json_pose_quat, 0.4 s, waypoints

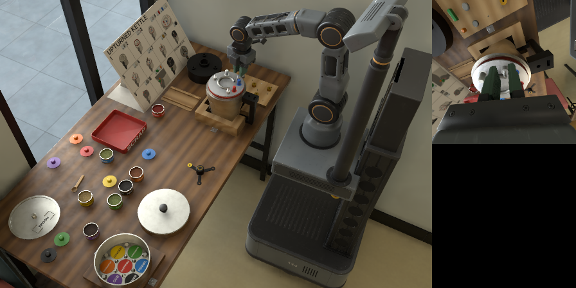R 410 -29 218, 0 -1 -100, -96 29 0, 17. Base. Camera -59 1211 1420, 26 -57 -78, -91 -42 0
{"arm": {"position": [0.410, -0.029, 0.218], "rotation": [0.004, 0.594, -0.804, 0.003], "gripper": 0.017}, "base": [0.000, 0.000, 0.000]}

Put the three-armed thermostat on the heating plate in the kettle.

{"arm": {"position": [0.411, 0.021, 0.256], "rotation": [0.003, 0.645, -0.765, 0.004], "gripper": 0.045}}
